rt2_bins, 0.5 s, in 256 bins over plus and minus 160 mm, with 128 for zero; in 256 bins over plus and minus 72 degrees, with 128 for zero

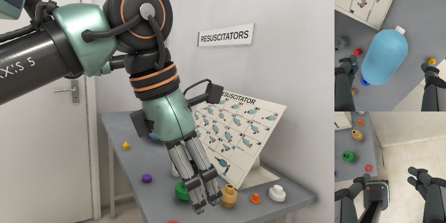R 420 -270 216, 37 0 -93, 0 -100 0, 79, tips 0 -51 146, 12 45 147, -12 45 147. L 541 384 159, 15 5 -99, -83 -53 -15, 126, tips 0 75 145, 12 -76 144, -12 -76 144. Base. Camera 293 -524 396, 30 92 -25, 95 -30 4

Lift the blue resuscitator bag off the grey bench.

0 127 130 114 129 133 129 123 128 131 128 128 125 128 128 125 128 145 157 122 123 141 87 0 128 137 125 128 121 125 128 121 125 128 128 128
